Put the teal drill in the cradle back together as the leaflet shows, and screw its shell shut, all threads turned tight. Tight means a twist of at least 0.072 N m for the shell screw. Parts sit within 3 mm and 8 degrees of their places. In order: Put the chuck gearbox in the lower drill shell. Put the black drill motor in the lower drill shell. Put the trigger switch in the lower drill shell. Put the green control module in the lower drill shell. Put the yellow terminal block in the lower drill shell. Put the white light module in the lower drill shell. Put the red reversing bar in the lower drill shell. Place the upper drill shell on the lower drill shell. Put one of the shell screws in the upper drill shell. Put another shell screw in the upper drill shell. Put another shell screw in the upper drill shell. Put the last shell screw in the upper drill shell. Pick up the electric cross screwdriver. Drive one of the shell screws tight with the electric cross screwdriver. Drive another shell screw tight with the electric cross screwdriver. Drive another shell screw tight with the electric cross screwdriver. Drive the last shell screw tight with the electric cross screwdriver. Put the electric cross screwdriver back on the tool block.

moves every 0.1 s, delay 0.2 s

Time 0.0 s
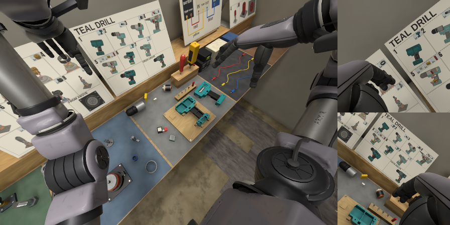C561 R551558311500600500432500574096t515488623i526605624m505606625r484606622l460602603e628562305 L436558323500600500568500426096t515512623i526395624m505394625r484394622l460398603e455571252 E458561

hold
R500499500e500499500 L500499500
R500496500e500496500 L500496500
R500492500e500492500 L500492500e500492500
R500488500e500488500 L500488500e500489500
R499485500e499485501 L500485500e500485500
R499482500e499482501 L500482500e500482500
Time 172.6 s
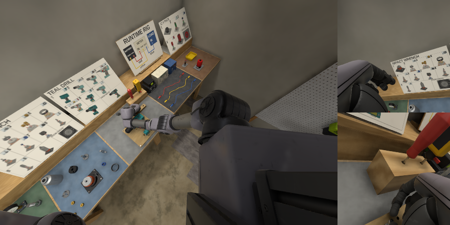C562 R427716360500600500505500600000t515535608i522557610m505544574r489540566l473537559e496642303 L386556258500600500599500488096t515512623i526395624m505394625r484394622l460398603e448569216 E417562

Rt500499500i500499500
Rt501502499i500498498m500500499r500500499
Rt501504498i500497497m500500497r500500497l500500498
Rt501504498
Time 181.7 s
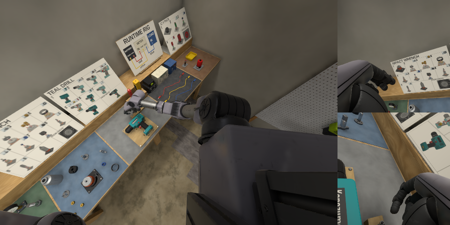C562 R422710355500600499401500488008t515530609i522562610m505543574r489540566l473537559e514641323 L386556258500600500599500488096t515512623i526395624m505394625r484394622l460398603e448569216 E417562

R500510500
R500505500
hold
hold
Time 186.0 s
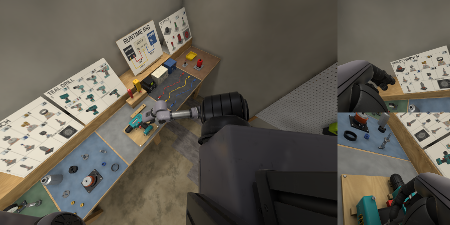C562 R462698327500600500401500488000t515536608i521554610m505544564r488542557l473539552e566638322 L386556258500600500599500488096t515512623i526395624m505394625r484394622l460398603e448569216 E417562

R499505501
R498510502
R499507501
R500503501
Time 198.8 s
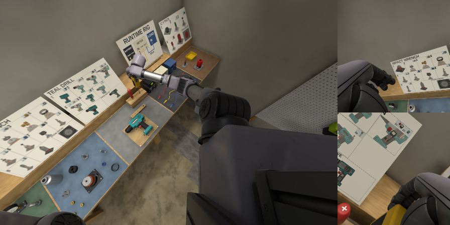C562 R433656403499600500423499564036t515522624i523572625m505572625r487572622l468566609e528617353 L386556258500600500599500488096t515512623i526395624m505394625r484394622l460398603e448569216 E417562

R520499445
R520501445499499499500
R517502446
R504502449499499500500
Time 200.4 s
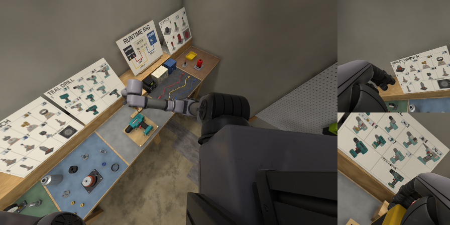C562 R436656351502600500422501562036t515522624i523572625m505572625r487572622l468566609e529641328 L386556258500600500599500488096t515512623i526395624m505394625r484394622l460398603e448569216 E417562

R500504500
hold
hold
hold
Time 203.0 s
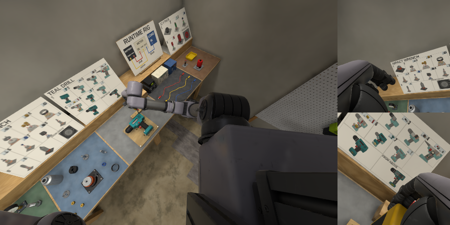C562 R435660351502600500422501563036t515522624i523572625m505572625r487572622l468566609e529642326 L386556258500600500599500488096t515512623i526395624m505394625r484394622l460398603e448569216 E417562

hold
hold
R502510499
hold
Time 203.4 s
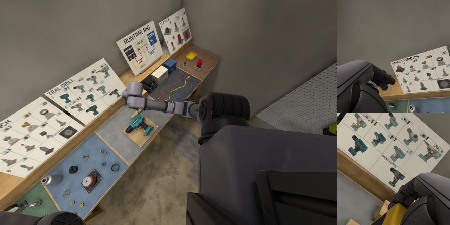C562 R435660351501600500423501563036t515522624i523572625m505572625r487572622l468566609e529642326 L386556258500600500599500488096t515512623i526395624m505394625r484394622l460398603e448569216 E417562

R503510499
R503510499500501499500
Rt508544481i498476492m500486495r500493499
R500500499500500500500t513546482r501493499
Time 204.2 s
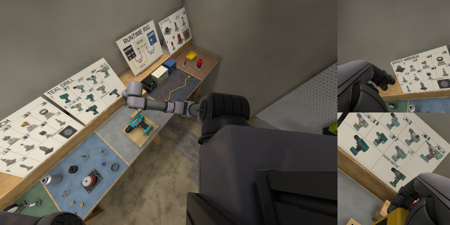C562 R435660351501600500422501562035t502520622i522566624m505572625r487576622l468566609e530642326 L386556258500600500599500488096t515512623i526395624m505394625r484394622l460398603e448569216 E417562

R501499500500496500500
R501498499500491500500
R501497499500489500500t518546482i498480493
R500497499500488500500
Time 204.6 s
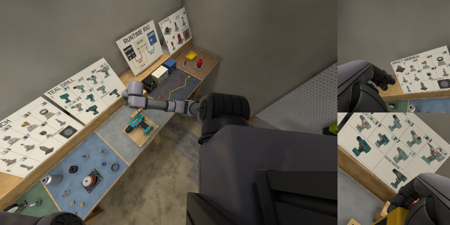C562 R436660351501600500417501556035t505520623i522568625m505572625r487576622l468566609e532640329 L387556258500600500599500488096t515512623i526395624m505394625r484394622l460398603e448569216 E417562

R500497500500488500500
R500497500500489500500t511545481i498476491m500486495
R500498500500494500500
Rt506545481r500494498
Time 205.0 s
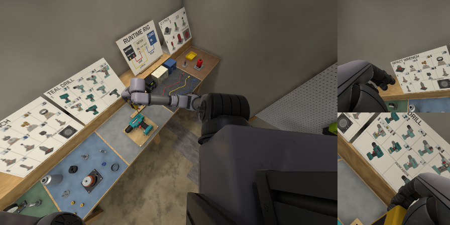C562 R436660351502600500409501542036t512521624i523570625m505572625r487574622l468566609e535637335 L386556258500600500599500488096t515512623i526395624m505394625r484394622l460398603e447569216 E417562

hold
R500499501t505544481
hold
hold
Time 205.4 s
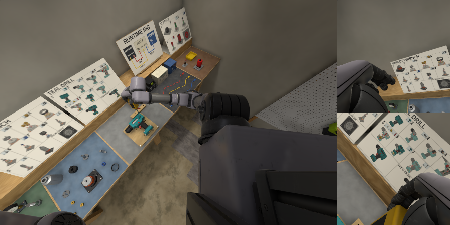C562 R436659351502600500408501539036t510521624i523570625m505572625r487574622l468566609e536635337 L386556258500600500599500488096t515512623i526395624m505394625r484394622l460398603e448569216 E417562

hold
R500499501t507544482m500485495r501494499
hold
hold
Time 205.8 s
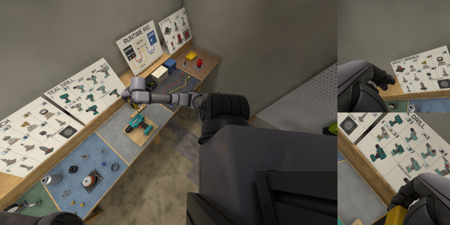C562 R436659351502600500408501539035t509521624i523570625m505573625r487575622l468566609e536635337 L386556258500600500599500488096t515512623i526395624m505394625r484394622l460398603e448569216 E417562

hold
R500498500t507544482
R500496500
R500495501
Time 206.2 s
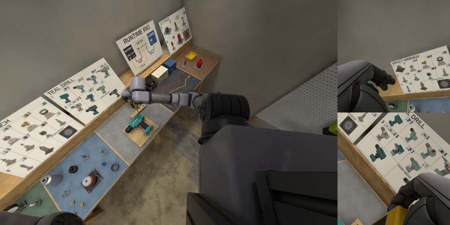C562 R436659351502600500408501539035t507521623i523570625m505573626r487576622l468566609e536635337 L386556258500600500599500488096t515512623i526395624m505394625r484394622l460398603e448569216 E417562

R500495501
R500496500
hold
R499499500
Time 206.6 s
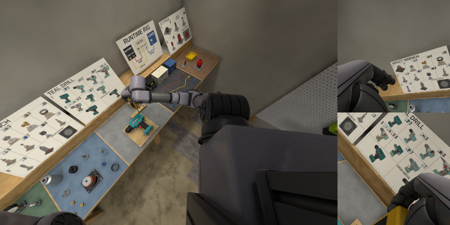C562 R436658351502600500408501539035t504521623i522569625m505573626r487577622l468566609e536634338 L386556258500600500599500488096t515512623i526395624m505394625r484394622l460398603e448569216 E417562

hold
R500498498
R500494490
R498491479501500501500
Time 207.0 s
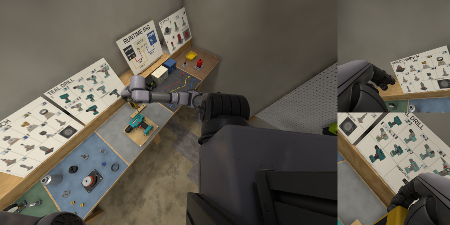C562 R436657351502600500408501539035t504521623i522569625m505573626r487577622l468566609e536634338 L386556258500600500599500488096t515512623i526395624m505394625r484394622l460398603e448569216 E417562

R497493469
R498498463
R498500463501500501500
R498500466
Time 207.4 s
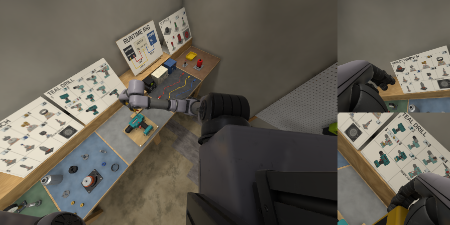C562 R435655341500600501408500539035t504522623i522569625m505573626r487577622l468566609e532640329 L386556258500600500599500488096t515512623i526395624m505394625r484394622l460398603e448569216 E417562

R498501475
R498502483500501500500
R499502492t511543483i498477492
hold
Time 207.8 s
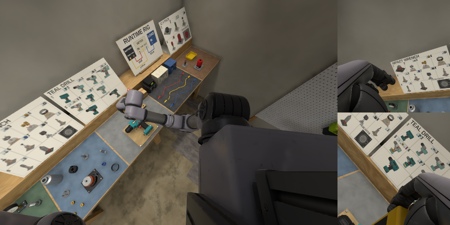C562 R434656328499600502408499539035t504522623i522569625m505573626r487577622l468566609e526650307 L386556258500600500599500488096t515512623i526395624m505394625r484394622l460398603e448569216 E417562

hold
hold
R500501501
R499503501
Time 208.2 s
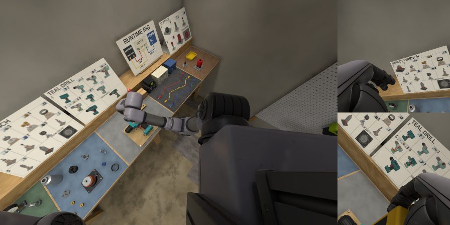C562 R434656326499600502408499540035t505521623i522569625m505573626r487577622l468566609e525651303 L386556258500600500599500488096t515512623i526395624m505394625r484394622l460398603e448569216 E417562

R499504501
R500503500
R500502500
hold
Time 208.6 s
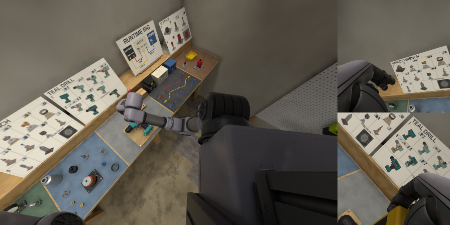C562 R434658327500600502408499540035t505521623i522569625m505573626r487577622l468566609e525651303 L386556258500600500599500488096t515512623i526395624m505394625r484394622l460398603e448569216 E417562

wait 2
R500500501
R500503501
R500506500t512543483
R500507499
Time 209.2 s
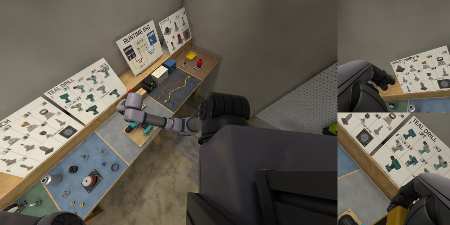C562 R434659327499600502408499540035t505521623i522569625m505573626r487577622l468566609e526651303 L386556258500600500599500488096t515512623i526395624m505394625r484394622l460398603e448569216 E417562

R501508499
R502509500
R502509499
R502509499
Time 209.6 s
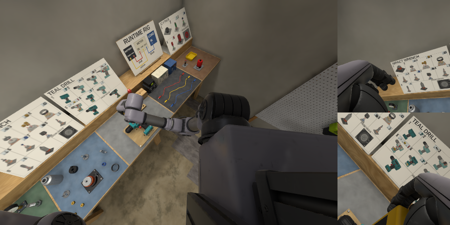C562 R434659327499600502408498540035t505521623i522569625m505573626r487577622l468566609e526651303 L386556258500600500599500488096t515512623i526395624m505394625r484394622l460398603e448569216 E417562

hold
R502509499
R502510499500501500500
hold
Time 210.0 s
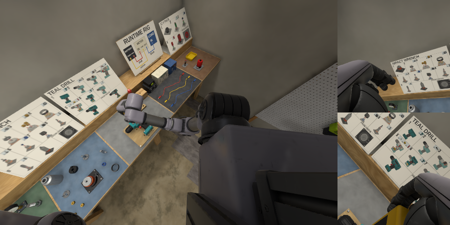C562 R434659327499600502408498540035t505522623i522569625m505573626r487577622l468566609e526651303 L386556258500600500599500488096t515512623i526395624m505394625r484394622l460398603e448569216 E417562

Rt514544482i498478492m500485495r501493498
R502509499
hold
hold
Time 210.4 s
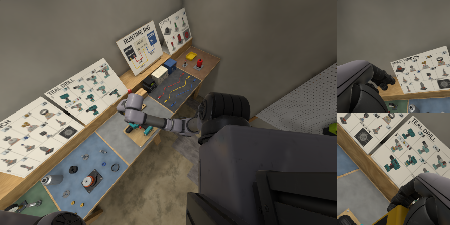C562 R433659327499600503409498541035t506522623i522569625m505573626r487577622l468566609e526651302 L386556258500600500599500488096t515512623i526395624m505394625r484394622l460398603e448569216 E417562

R502509499
hold
R502509499499501500500
hold
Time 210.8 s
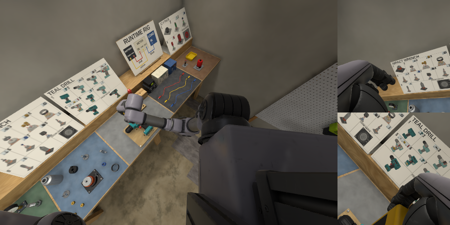C562 R433660327499600503409498541035t509522623i523570625m505573626r487576621l468566609e526651302 L386556258500600500599500488096t515512623i526395624m505394625r484394622l460398603e448569216 E417562

hold
R502509499t509544482i498476492
hold
R502509499
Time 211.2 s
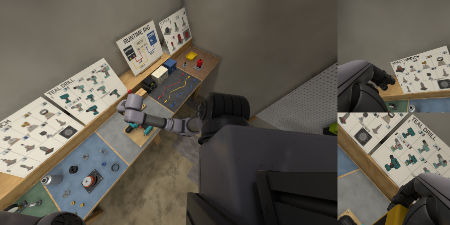C562 R433660327499600502409498541035t509522623i523570625m505573626r487576621l468566609e526651302 L386556258500600500599500488096t515512623i526395624m505394625r484394622l460398603e448569216 E417562

hold
R503509500500501499500
hold
R502510499500500500500
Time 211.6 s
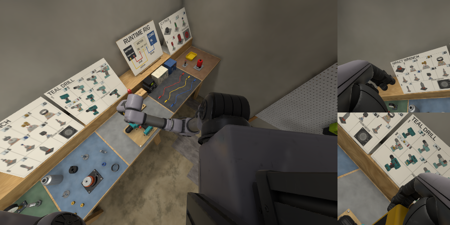C562 R433660327499600502409498542035t508522623i523570625m505573626r487576621l468566609e526651302 L386556258500600500599500488096t515512623i526395624m505394625r484394622l460398603e448569216 E417562

hold
Rt514543482r500494499
Rt520544483i499482494
Rt524545483i499485495m500486496
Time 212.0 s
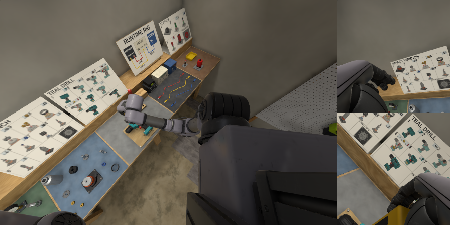C562 R434660327499600502409498541034t499521622i522566624m505573625r486579622l468566609e526651302 L386556258500600500599500488096t515512623i526395624m505394625r484394622l460398603e448569216 E417562

R501509499
R501499499500500500500t525545483r500493499
R501499499t522545484i499483494m500485496r500494499
hold
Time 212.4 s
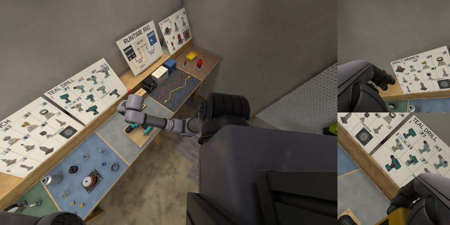C562 R434660327499600503408498540033t496521621i522565624m505573625r486579622l468566609e526651302 L386556258500600500599500488096t515512623i526395624m505394625r484394622l460398603e448569216 E417562

hold
hold
R501499500500496500500t520544483i499481493
R501498500500490500500
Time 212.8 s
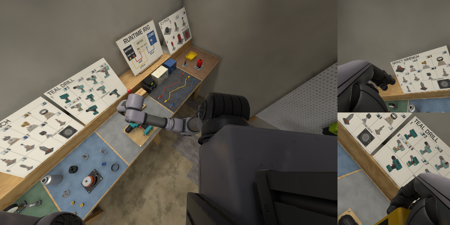C562 R434660327499600502408498539033t498521622i522565624m505573625r486579622l468566609e527651303 L386556258500600500599500488096t515512623i526395624m505394625r484394622l460398603e448569216 E417562

R502498500501488500500
R501498500500488500500t516544483
R501498500500487500500
R501498501500488501500t511544483i498477491
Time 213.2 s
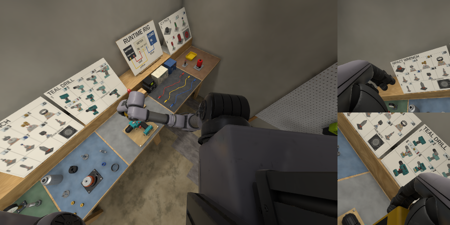C562 R434660326499600502403498524035t503521623i522568625m505573626r486578621l468566609e529650308 L386556258500600500599500488096t515512623i526395624m505394625r484394622l460398603e448569216 E417562

R501498500500493501500
hold
Rt511543483
hold
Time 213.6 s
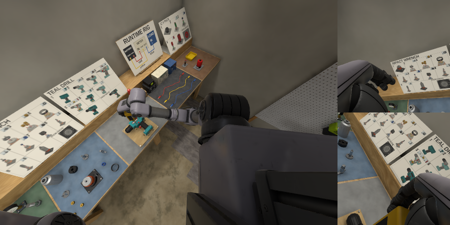C562 R435660326498600502401498510034t501521622i522568625m505573626r486578621l468566609e533647317 L386556258500600500599500488096t515512623i526395624m505394625r484394622l460398603e447569216 E417562

hold
R500498501
R500497501
R500495500t512542484i498479492
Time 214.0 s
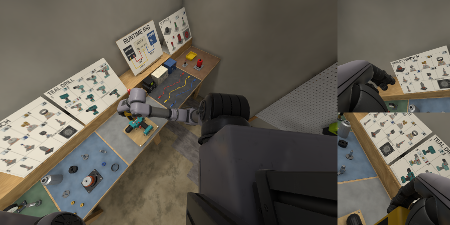C562 R435659327498600502401498511034t499522622i522567625m505574626r486579621l468566609e533647317 L386556258500600500599500488096t515512623i526395624m505394625r484394622l460398603e448569216 E417562

R500495499
R500496500
hold
hold
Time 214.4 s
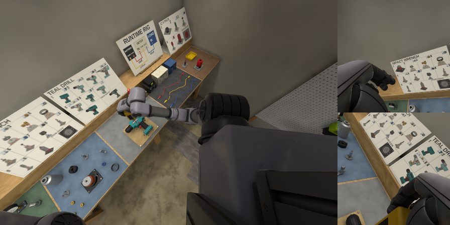C562 R435658326498600502401498511033t498522621i522567625m505574626r486579621l468566609e532647318 L386556258500600500599500488096t515512623i526395624m505394625r484394622l460398603e448569216 E417562

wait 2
R507495494
R515491486
R523494479500502501500
R527497476
